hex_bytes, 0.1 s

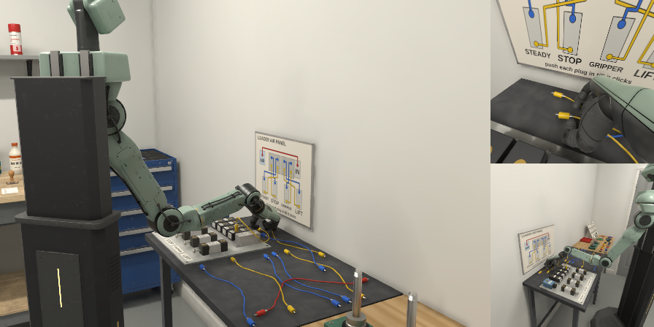R 64 643 1881, -21 88 43, 89 0 45, 13, tips 22 34 129, 23 79 130, 8 53 89, -13 48 80. Base. Camera 651, 0 19 98, 100 0 0

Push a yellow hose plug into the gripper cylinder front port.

7FC80B7FD84B7EF7A7E37800800800800800800800800800800800800800800800
